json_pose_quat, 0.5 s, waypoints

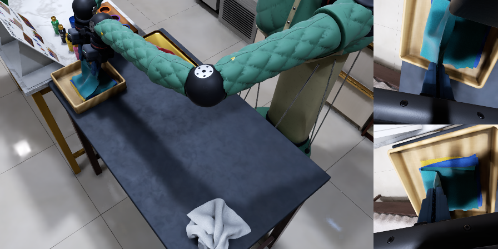R 818 -400 125, 32 11 -94, -94 -10 -33, 3. L 807 -290 131, 34 -3 -94, -94 -12 -33, 2. Base. Camera 992 712 1104, -30 -50 -81, -86 51 0
{"right": {"position": [0.818, -0.400, 0.125], "rotation": [0.149, -0.737, 0.654, -0.084], "gripper": 0.003}, "left": {"position": [0.807, -0.290, 0.131], "rotation": [0.103, -0.735, 0.656, -0.136], "gripper": 0.002}, "base": [0.000, 0.000, 0.000]}

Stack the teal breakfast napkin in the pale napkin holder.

{"right": {"position": [0.788, -0.403, 0.090], "rotation": [0.161, -0.735, 0.652, -0.095], "gripper": 0.006}, "left": {"position": [0.776, -0.292, 0.099], "rotation": [0.114, -0.733, 0.655, -0.147]}}
